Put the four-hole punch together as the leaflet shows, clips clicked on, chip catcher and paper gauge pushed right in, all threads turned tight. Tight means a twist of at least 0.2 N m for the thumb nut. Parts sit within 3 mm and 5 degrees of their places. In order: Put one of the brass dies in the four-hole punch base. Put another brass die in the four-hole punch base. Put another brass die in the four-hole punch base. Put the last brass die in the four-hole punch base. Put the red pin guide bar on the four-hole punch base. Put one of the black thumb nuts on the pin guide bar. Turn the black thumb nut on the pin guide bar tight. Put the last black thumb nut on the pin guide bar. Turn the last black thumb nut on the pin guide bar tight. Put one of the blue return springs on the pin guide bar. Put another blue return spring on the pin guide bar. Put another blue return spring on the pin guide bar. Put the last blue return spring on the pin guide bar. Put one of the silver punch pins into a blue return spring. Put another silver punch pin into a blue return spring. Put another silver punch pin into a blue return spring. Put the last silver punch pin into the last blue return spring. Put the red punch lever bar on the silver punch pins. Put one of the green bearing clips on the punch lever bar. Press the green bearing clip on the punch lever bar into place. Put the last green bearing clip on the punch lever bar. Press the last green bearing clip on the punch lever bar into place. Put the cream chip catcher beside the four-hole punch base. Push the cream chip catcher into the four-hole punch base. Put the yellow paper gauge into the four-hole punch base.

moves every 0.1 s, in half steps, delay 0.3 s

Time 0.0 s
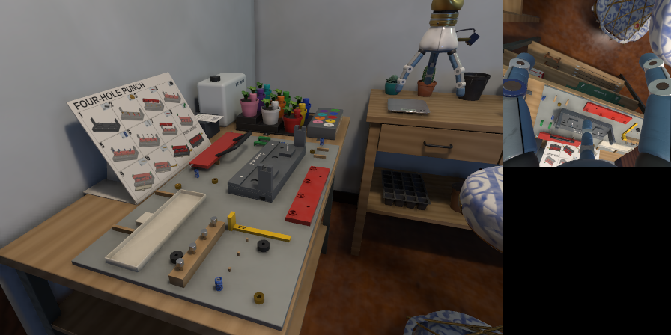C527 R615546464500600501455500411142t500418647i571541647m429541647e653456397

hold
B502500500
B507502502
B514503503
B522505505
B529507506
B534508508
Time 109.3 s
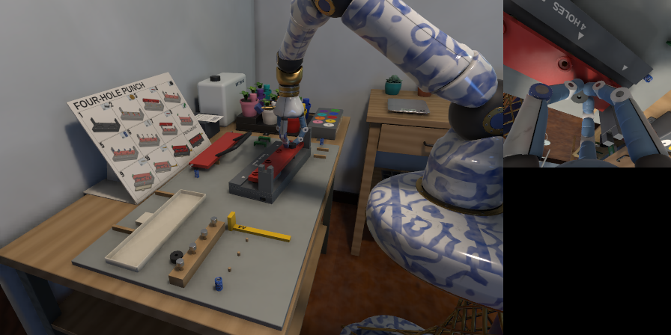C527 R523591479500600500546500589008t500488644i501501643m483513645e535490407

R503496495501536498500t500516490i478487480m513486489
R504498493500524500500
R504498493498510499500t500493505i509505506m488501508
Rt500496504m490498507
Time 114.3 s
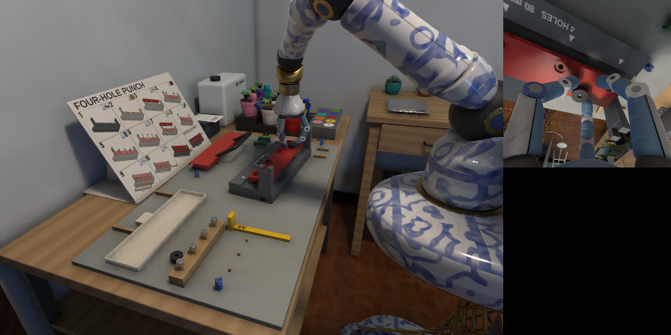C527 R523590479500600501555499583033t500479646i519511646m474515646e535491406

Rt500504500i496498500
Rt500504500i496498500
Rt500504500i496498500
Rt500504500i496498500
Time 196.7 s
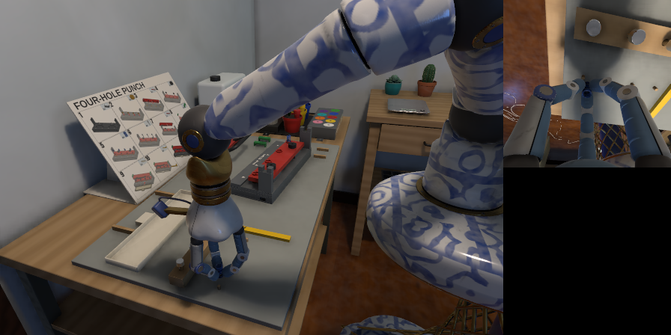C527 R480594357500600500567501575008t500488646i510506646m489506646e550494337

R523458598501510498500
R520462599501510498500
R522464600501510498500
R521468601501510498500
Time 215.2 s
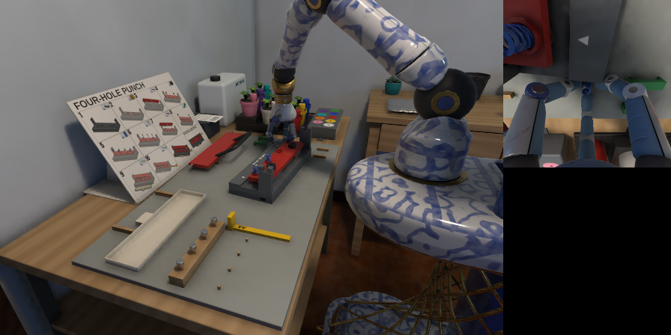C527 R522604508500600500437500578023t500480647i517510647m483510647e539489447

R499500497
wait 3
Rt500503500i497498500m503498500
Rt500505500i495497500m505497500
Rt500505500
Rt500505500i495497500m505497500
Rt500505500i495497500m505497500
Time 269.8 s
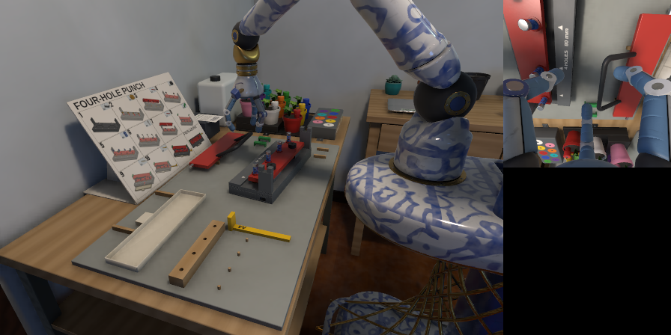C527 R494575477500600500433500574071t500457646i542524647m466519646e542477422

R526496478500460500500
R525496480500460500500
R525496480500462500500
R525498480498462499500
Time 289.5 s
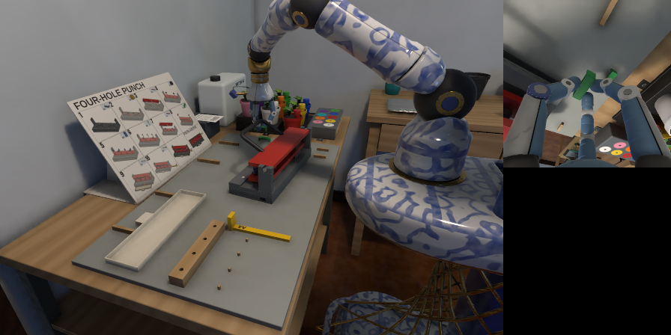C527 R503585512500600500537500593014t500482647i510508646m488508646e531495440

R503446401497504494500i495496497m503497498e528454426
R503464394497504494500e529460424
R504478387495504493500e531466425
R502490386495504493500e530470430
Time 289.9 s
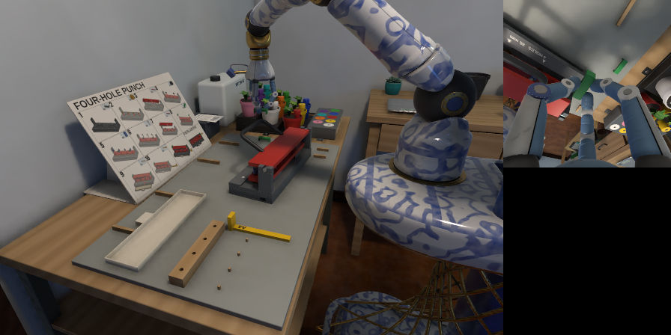C527 R503567499502600499538500593015t500481647i510507646m488508646e535484428

R502502386497504494500e531476433
R503512385497504494500i497495498e530482434
R505518386498504492500
R503522389496504491500
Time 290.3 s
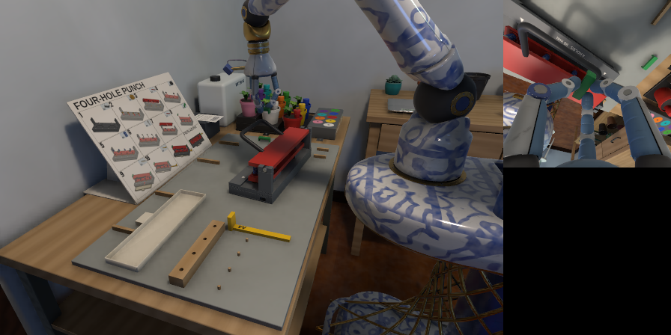C527 R504561476506600497541500591014t500482647i509508646m488508645e542476412

R503526389495504493500
R504530392497504494500
R504532396498504495500
R503532405496504495500
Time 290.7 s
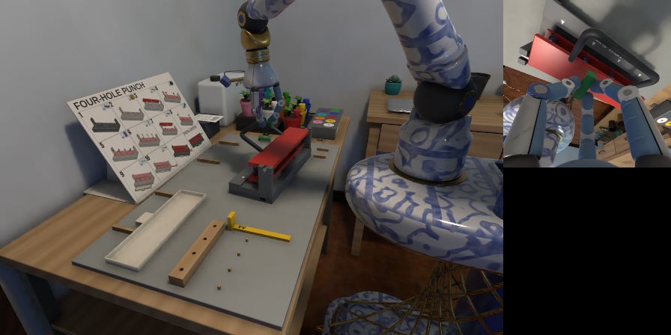C527 R505565452511599495543499590014t500482647i509508646m488508645e549473399

R502528423e506508464
R503520451498502496500e501508473
R501510478
R500502496i498494498
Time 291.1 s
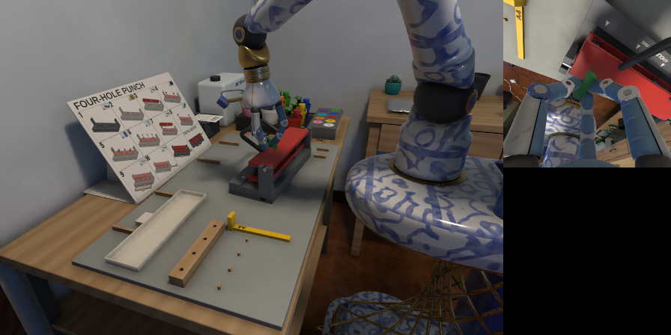C527 R505572428515599493546500589014t500482647i509508646m488508645e553473387

hold
hold
R487506502497490501500i496496498
R477510503497484501500
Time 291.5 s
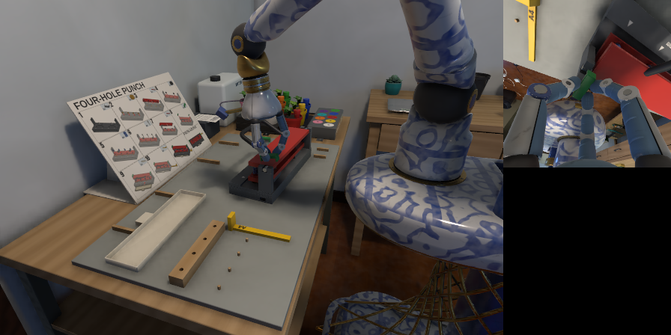C527 R505574423516598492547499588014t500482647i509508646m488508645e553473386

R480512503500488500500
R493510501500494500500
R499508502
R502508501
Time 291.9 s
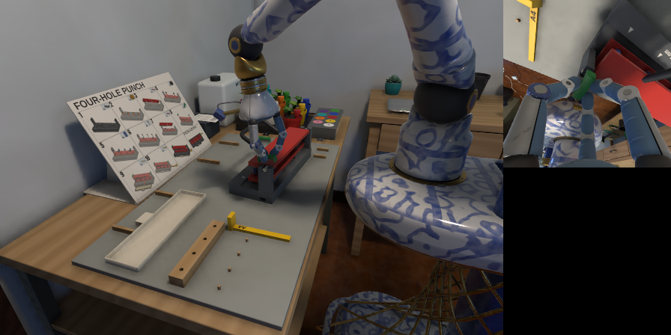C527 R503575424516598492541501591014t500482647i509508646m488508645e551475386

R503506499
R503504499
R503502499502500501500
R505502498502500504500
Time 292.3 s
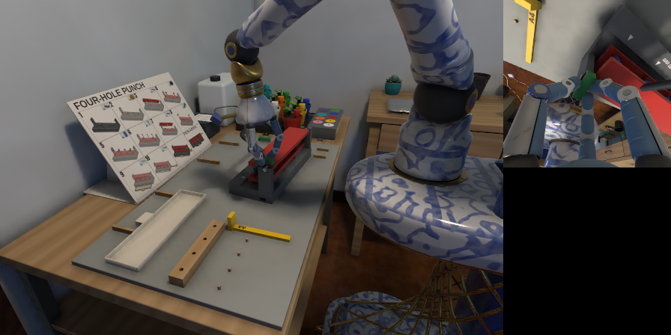C527 R502577424517598492539501592014t500482647i509508646m488508645e549476386

R506500497504500509500
R506500497507500516500
R506502497510500519500
R506502497510500519500
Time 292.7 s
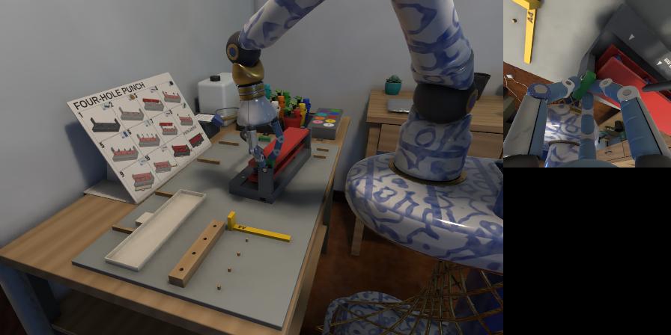C527 R503578424515599493539500592014t500482647i509508646m488508645e550475386

R503504499507500513500
R502504501505500507500
Ri498494498
hold
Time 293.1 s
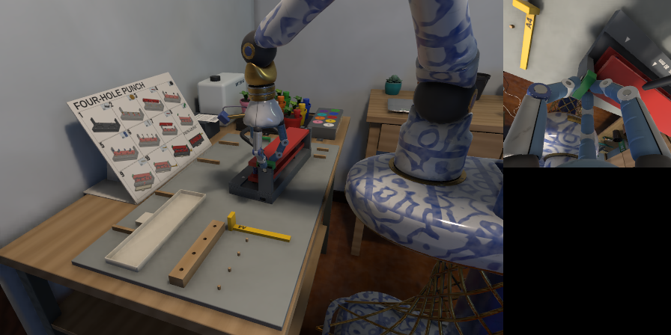C527 R503578423503600499539499592013t500482647i509508646m489508645e558471385

hold
R500500500t500505498i498496498m501498499
Rt500502500i499499500m500499500
Rt500499500i501500500m499500500
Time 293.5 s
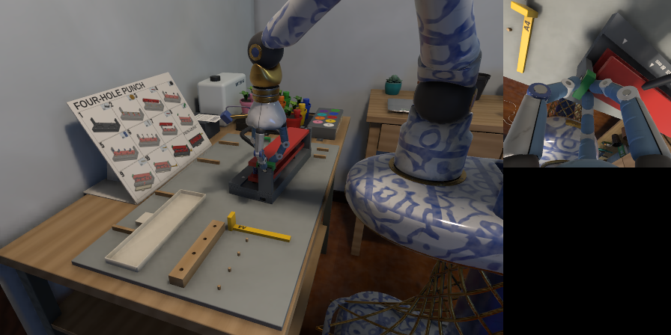C527 R503579423500600501539499592013t500481647i508507646m489507645e559470385

Rt500499500i501501500m498501500
Rt500498499i502501500m498501500
Rt500498499i503501500m497502500
Rt500496499i504502500m496502500
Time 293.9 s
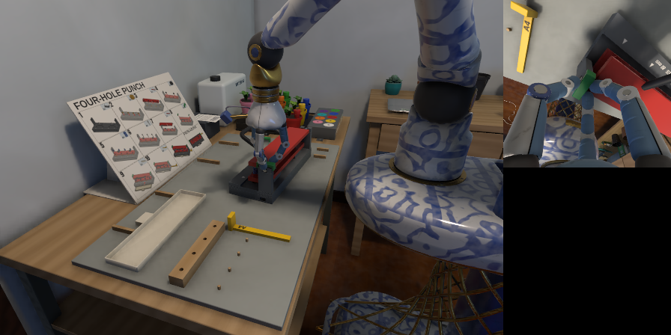C527 R503579423500600502539499592014t500480648i509508646m489508645e559470385

Rt500498500i505502500
Rt500501500i506502500m497501501
Rt500502500
Ri504501501m498501502
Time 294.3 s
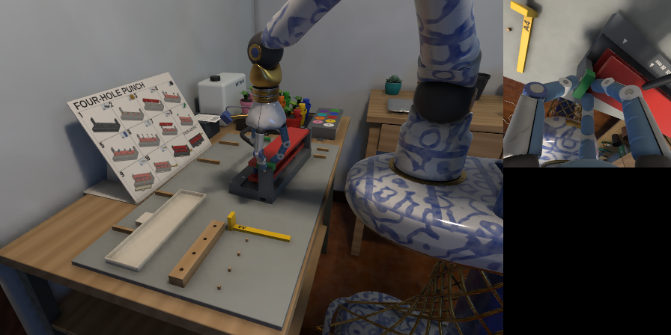C527 R503579423500600502539499592020t500478647i511509646m486509645e559470385

R500496500i502500501
R500492500
R498486499500502500500i501500500m499500500
R498484496500504500500
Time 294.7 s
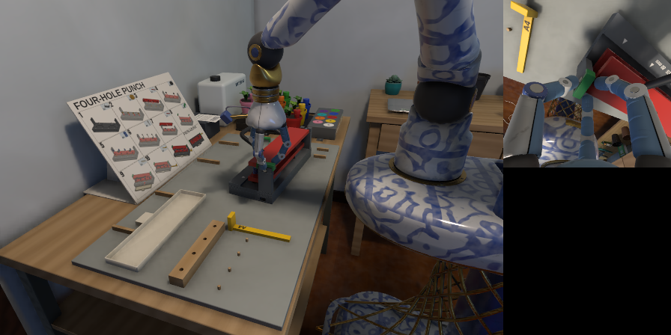C527 R503579423500600502539499592025t500478647i517511646m483510646e559470385

R497488489498506499500
R495492484498508499500
R496496486498508499500
R496498491498508499500
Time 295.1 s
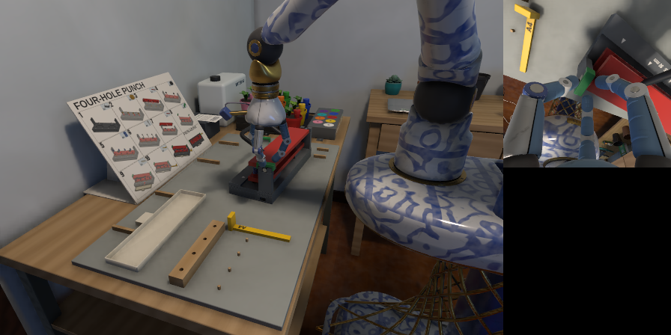C527 R503577423500600501540499591027t500478647i518511647m482511647e561470385

R498500496
hold
hold
Rt500504500i498498500m503498500
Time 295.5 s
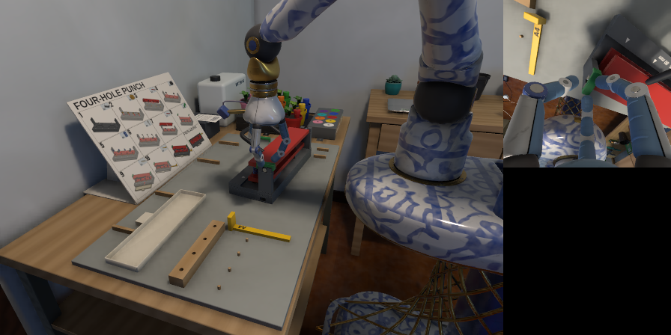C527 R502575420500600500546500589027t500478647i519511647m481511647e561470383

Rt500505498i495497498m505497498
Rt500515493i482489490m518489490
Rt500502499i498499499m503498499
Rt500509496i490494494m511494494
R500500500t500493504i508505505m492505505
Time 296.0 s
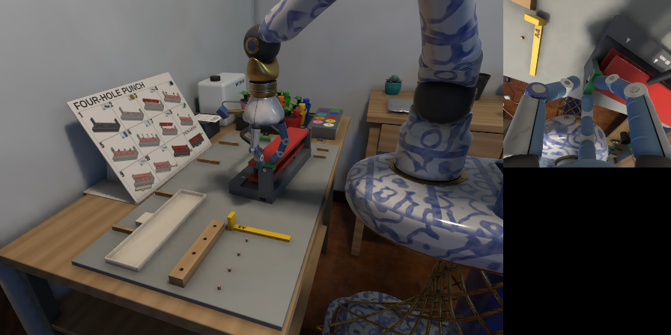C527 R502576420501600500546500589022t500481647i517510646m483510646e561470383

R500502500
R500506500
R500510500
R500514500
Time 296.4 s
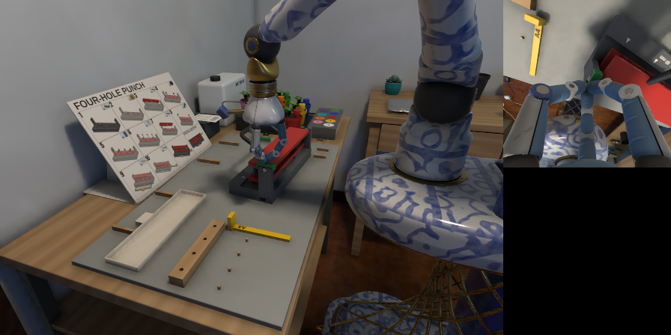C527 R502576420500600500546500589003t500489643i508504642m493504642e561470383

R500516500
R501522498m499501501
R499526497i501501502
R499530497m499502502
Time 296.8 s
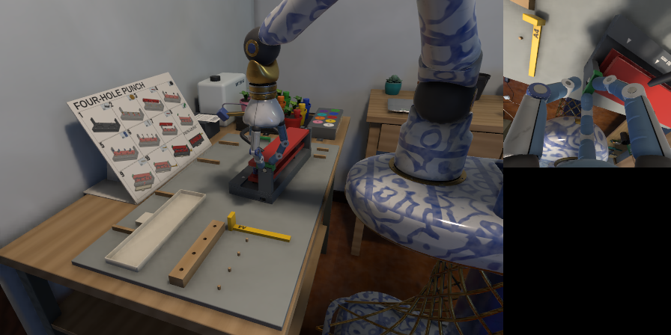C527 R502577420500600500546500589019t500482647i515508645m485508646e559471383

R499532497i501502503m499503503
Ri502503504
Ri502504504m500504504
Ri502505505m500505505
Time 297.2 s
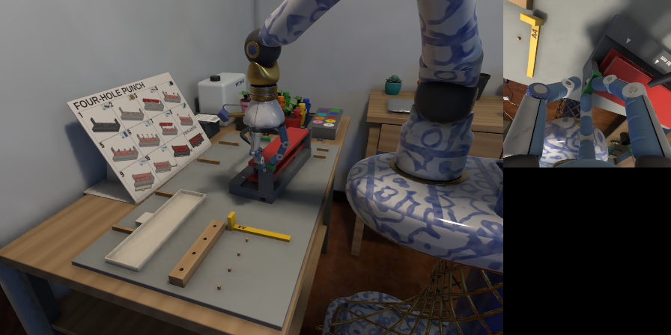C527 R502578420500600501546499589018t500482647i515507644m484507644e559471383

Ri503505505
Rt500496500i507508506m495508505
R500522496t500495500i509509505m493510505
R500512496i510510505m492511505
R501502498i511510505m491511505
R502492501i512510505m489510505e505498498
R506490510i512509505m489508504
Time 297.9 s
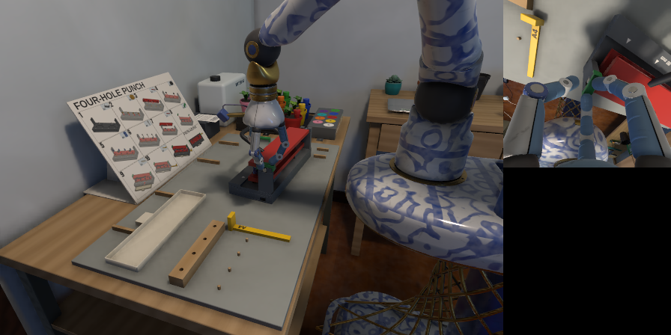C527 R502577420500600501546499589022t500478647i515509645m485509645e559471383

R507494516i508505502m493503501
R507500516i498497498m502496498
R505506512i494494497m505494497
R503512506i494494497
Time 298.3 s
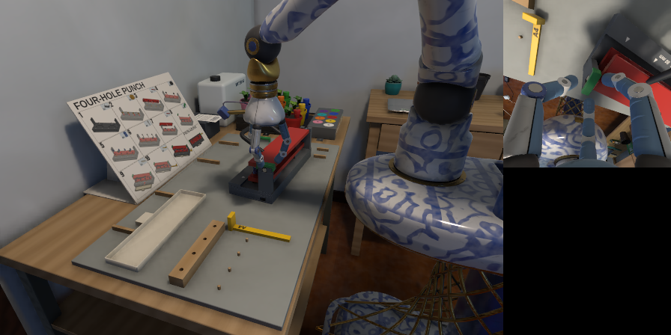C527 R503576421500600500546500589041t500477647i526518650m475518650e561471383

R502516504i496496498m503497498
R502516501
R500512500
hold
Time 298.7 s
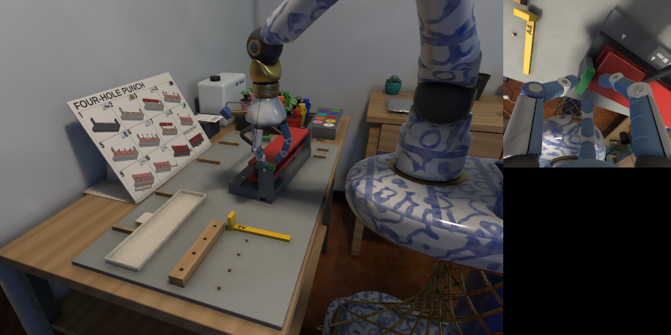C527 R504577423501600500546500589033t500477647i522513647m479513647e560470384

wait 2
Rt500505500i496497500m504497500
hold
Rt500505500i496497500
Rt500501500i495498500m504498500
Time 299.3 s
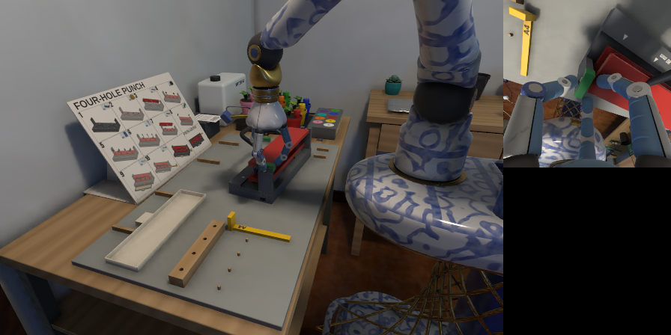C527 R504579423501600500546500589031t500477647i520512647m480512646e559471384

R500500500i495498500m504497500
Ri496498500m505497500
Rt500504498i498499498m502498498
hold
